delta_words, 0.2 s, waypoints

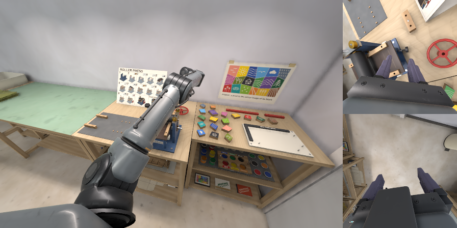R 298 342 -384, 0 100 0, 12 0 -99, 94. L 4 415 717, -43 90 -2, 73 36 59, 44. Base. Head 83 36. Camera 602, 0 59 80, 100 0 0

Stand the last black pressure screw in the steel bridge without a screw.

R right 0 L left 3 down 6 away 7 tipaway 2 ccw 9 E500500
